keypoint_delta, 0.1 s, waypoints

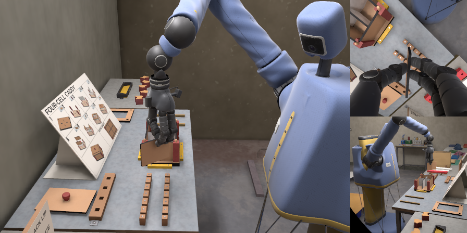R -44 471 842, 0 100 -2, 59 -2 -81, 0, tips 0 -11 176, 15 11 177, -15 10 178. Base. Camera 671, 0 42 91, 100 -1 0

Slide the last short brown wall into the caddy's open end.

R499498518498500500502500503t500525487i500481491m500481491 B500501500
